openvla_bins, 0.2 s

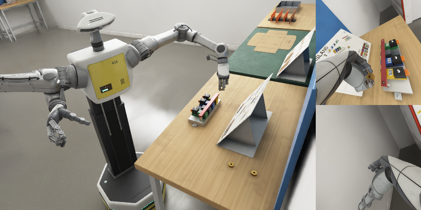R -292 86 820, 87 43 -24, -43 41 -80, 104, tips 9 -10 133, 25 112 135, 7 113 135, -11 113 131. L 401 -113 1471, 13 81 57, 7 -58 81, 18, tips 16 -33 134, 26 -67 135, 7 -67 135, -11 -45 61. Base. Camera 935, -11 -81 -57

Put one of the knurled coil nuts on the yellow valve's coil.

128 128 128 128 128 128 255 128 128 128 128 128 128 128 128 128 128 128 128 93 128 136 128 127 128 6 128 127 128 128 128 128 128 128 128 128 127 127 128 128 128
